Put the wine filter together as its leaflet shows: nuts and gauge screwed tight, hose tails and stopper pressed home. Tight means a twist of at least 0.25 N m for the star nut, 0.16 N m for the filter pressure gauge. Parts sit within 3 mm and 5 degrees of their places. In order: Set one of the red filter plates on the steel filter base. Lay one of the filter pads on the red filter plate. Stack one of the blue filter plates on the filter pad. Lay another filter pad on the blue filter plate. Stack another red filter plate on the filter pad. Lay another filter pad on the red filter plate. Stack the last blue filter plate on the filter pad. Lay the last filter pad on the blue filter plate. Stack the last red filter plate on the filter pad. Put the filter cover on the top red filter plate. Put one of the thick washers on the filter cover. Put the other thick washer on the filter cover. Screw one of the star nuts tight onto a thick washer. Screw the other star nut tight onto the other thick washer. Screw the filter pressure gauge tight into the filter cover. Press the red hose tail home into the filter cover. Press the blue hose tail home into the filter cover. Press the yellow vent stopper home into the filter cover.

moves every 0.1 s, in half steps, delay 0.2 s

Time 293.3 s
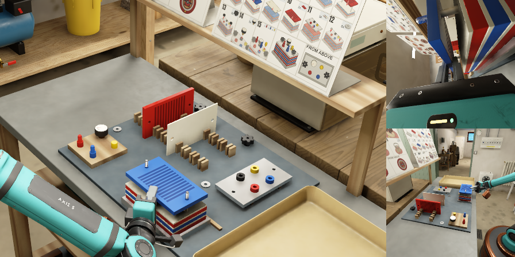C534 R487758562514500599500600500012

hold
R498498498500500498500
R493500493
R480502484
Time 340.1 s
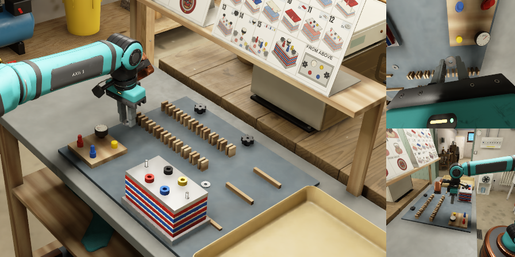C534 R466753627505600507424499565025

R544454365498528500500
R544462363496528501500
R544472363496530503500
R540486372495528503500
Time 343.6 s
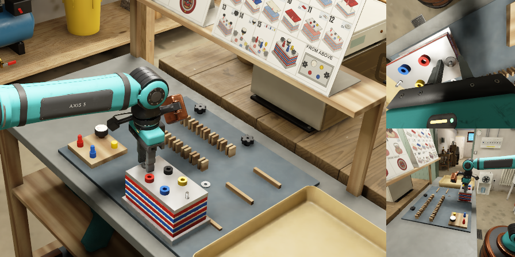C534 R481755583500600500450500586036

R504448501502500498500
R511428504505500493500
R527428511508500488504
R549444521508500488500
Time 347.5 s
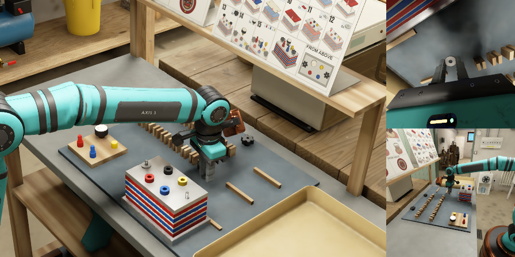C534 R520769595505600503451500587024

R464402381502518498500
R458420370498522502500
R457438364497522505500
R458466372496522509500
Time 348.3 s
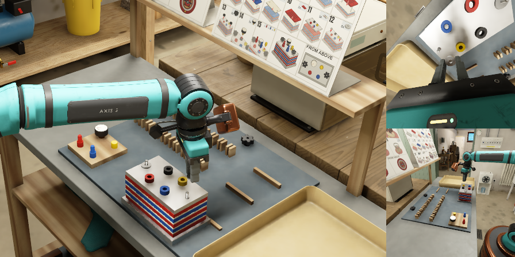C534 R509745557504600503471499596024

R496514493
hold
hold
hold
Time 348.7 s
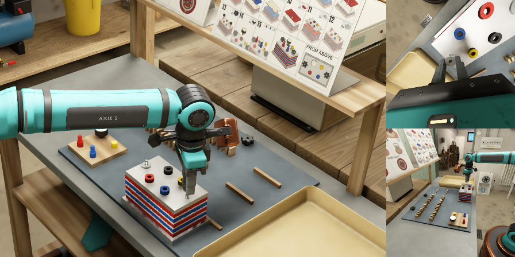C534 R508749553500600500473500596024

R496504501
R496510501
R496520501
R498526500
R498526500
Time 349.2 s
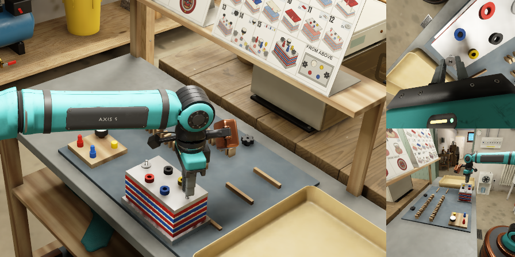C534 R508750553500600500473500596024

R498522500
hold
R498506498
hold
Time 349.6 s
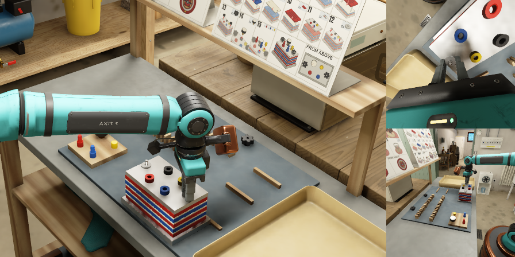C534 R508755553500600500473500596024

hold
hold
hold
hold
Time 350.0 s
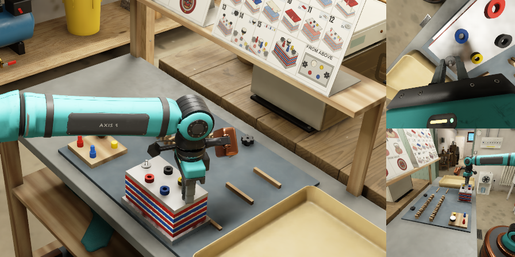C534 R508755553500600500473500596024

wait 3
R496496501500500500513
hold
hold
R498498500
R498496500
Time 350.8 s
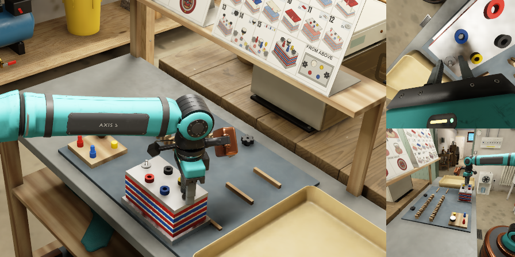C534 R508755553500600500473500596037

R498480500
R498458500500498498500
R500428510502492491500
R503410526503480485500
R505410556504458479500
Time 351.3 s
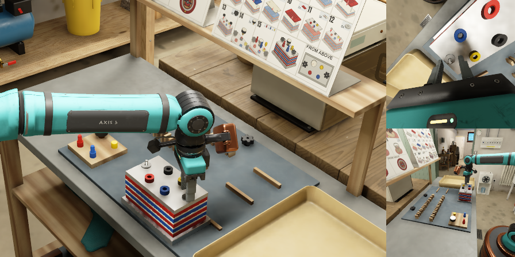C534 R508749554501600500472500596037

R507426586503436475516
R508452613501416475500
R507474629499406476500
R507492639495400476500
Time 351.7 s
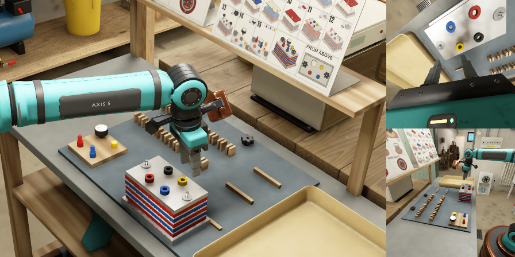C534 R509737566513599505443504582053

R506506644493398477500
R507518646491396477500
R507526647489396478500
R507532649489396478500
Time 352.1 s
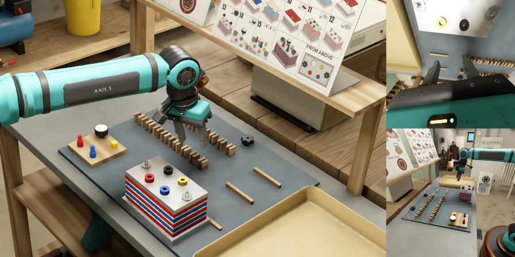C534 R511737593522597512406518529053

R507536649487398478500
R508540651487398476500
R506544652487400474500
R506548654486400472500
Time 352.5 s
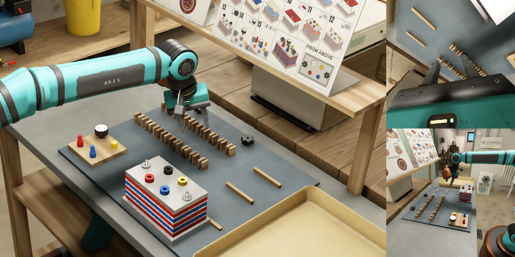C534 R512743615525595518407529477053

R506550652484402473500
R508552651484404471500
R507554649484406471500
R507556649486408468500
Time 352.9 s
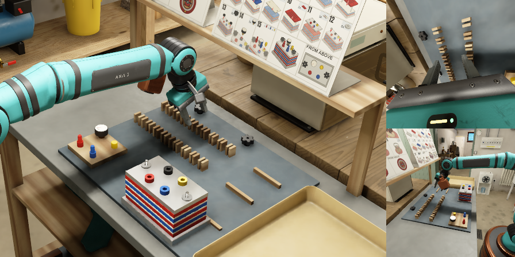C534 R513752644528592526447538424053

R507556649486410468500
R507558647485412466500
R509558645485416466500
R509558635485422466500
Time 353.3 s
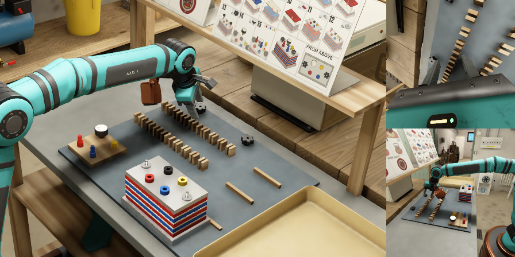C534 R515761666530590532493536407053

R508552623488432470500
R508540590491450477500
R506526560495468485500
R504512530498482492500
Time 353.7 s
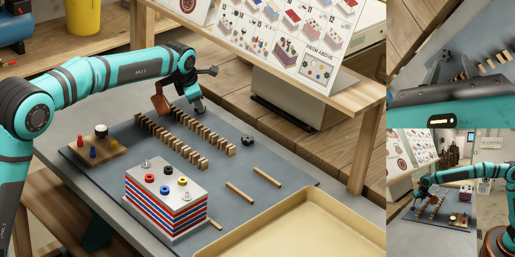C534 R516771689531587538539525411053

hold
R501498504
hold
hold
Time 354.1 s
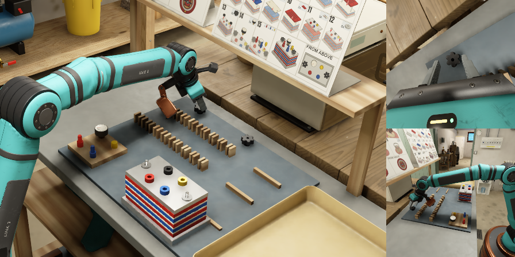C534 R517773692531587539545523414053

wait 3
R499496496
hold
hold
R499504496491500506500
R500512498480500514500
R502520498470500524500
R502526500461500530500
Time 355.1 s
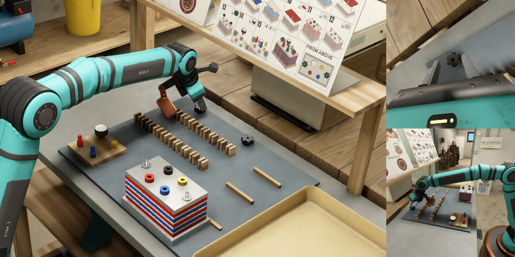C534 R517773691529588537544522413053

R502526498458500533500
R499526496458498533500
R499520496465500529500
R499514496472500522500
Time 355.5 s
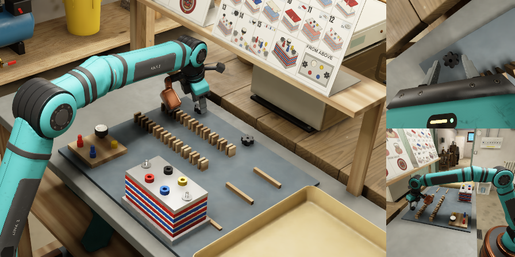C534 R517777691514598517542510410053

R499506496482500514500
R498504498
R498500498496500503500
R500500498498500502460
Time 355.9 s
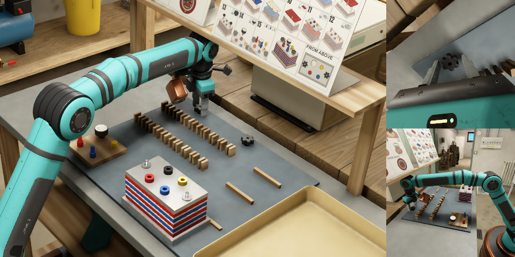C534 R517780691501600501541500409053

R500498498500500502460
R500496498500500500460
hold
hold
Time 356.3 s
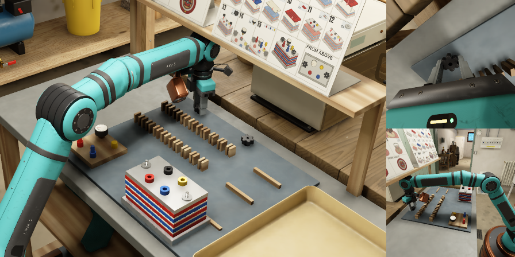C534 R517780691500600500541500409036

R500486500507500495500
R502474498516500489500
R500460490531500473500
R500452480547498462500
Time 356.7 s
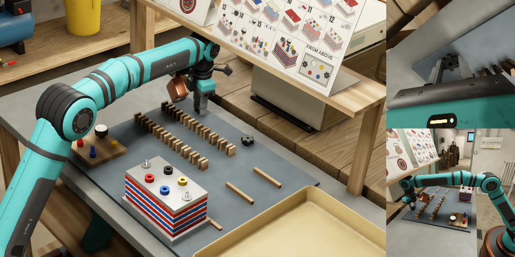C534 R517780691502600502541501409036

R491440453552498455500
R480432420550498455500
R468430392538498464500
R461434375526498475500
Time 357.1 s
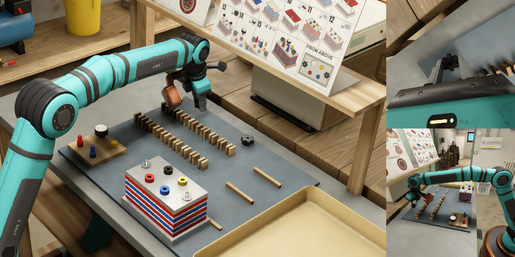C534 R517772687522594526544515411036

R457442368511498484500
R455450364502500491500
R454454362495500497500
R452456361490502502500
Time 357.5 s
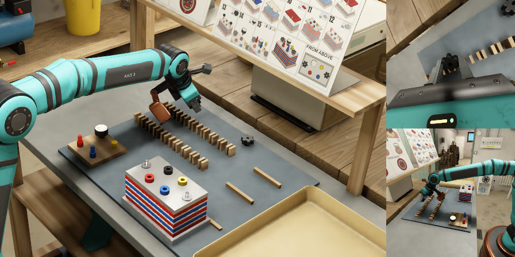C534 R511762667535585540548521415036

R451458357487502505500
R449462357483502507500
R449464355480502512500
R449466355478502514500
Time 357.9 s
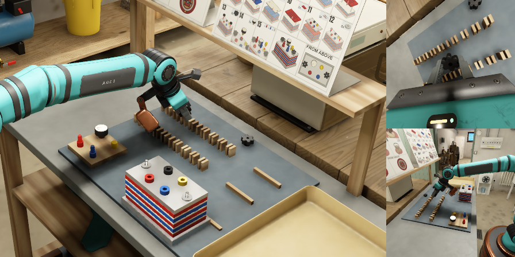C534 R503755643535587536547517413036

R447468356477504519500
R446468354478504521500
R444472352474506524500
R444476352473506528500
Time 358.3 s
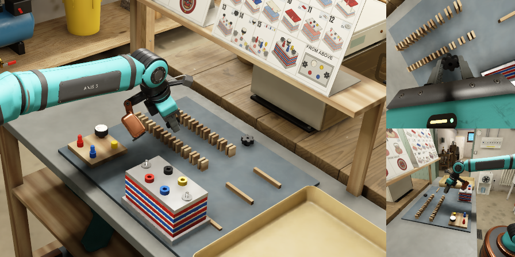C534 R495749619528593525545511411036

R445482358471506530500
R447488366472508534500
R457496394477506529500
R470502431482504524500
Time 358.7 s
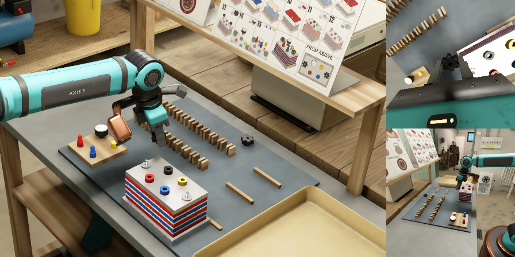C534 R486746594514599510541504409036

R482506463489502515500
R493506483
hold
hold
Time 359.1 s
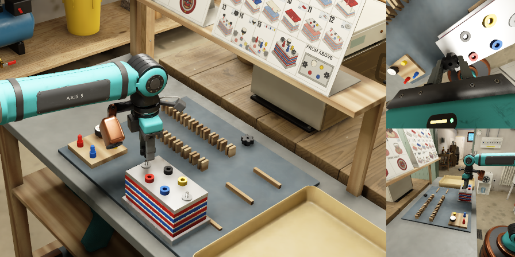C534 R481747583501600501539500408036

hold
R496502499
R496508499500500502500
R496514499
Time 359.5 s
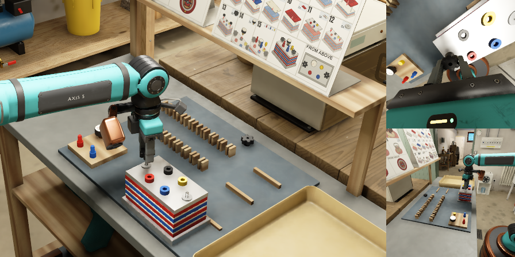C534 R481747582500600500538500408036

R498518498
R498516498
R498514498
R498508498
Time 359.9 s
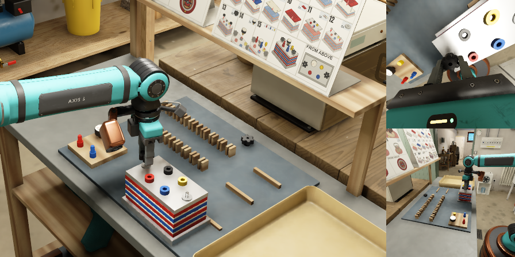C534 R480750582500600500539501408036

hold
hold
hold
R498498498
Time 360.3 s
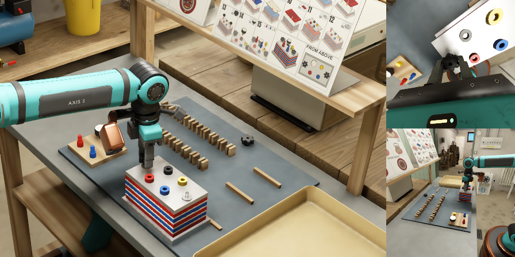C534 R480751583500600500539500408036

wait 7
R498498498498544500500
R498500498498588500500
R498500500500620500500
R498500500500630500500
R500500500500634500500
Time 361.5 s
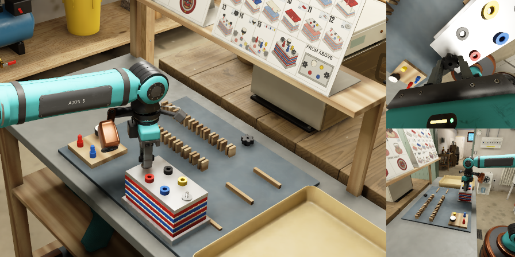C534 R480751583500600500510500400036

R500500500500634500500
R500500500500634500500
R500500500500634500500
R500500500500636500500
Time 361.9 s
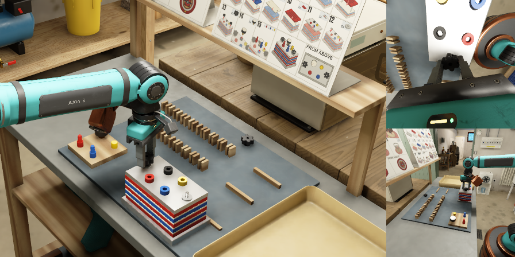C534 R480751583500600500437500422036

R500500498500636500500
R500500498500634500500
R502500498500634500500
R502500498500634500500
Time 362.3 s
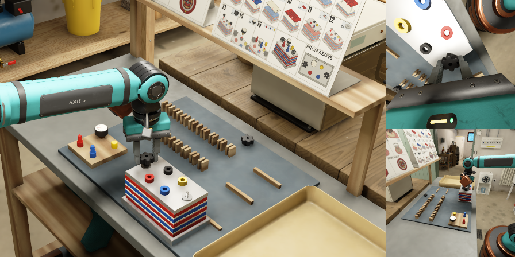C534 R481751583500600500401500490036

R502500498500634500500
R499500496500634500500
R499500496500634500500
R499500496500636500500
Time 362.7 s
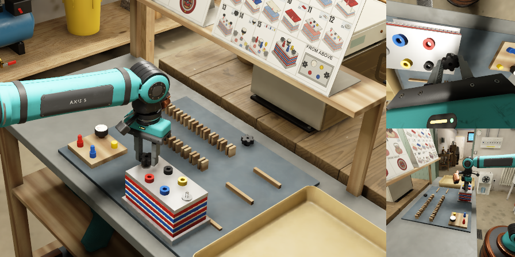C534 R481751583500600500422500563036

R499500496500636500500
R499500496500634500500
R499500496500634500500
R497500496500634500500
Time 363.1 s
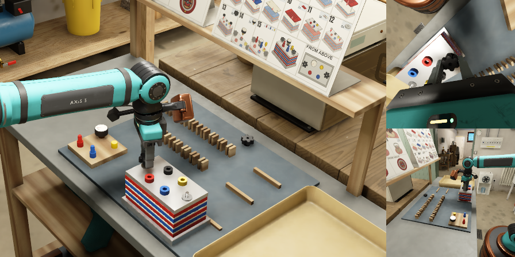C534 R481751583500600500490500599036

R497500496500634500500
R497500496500634500500
R497500496500634500500
R497500496500634500500
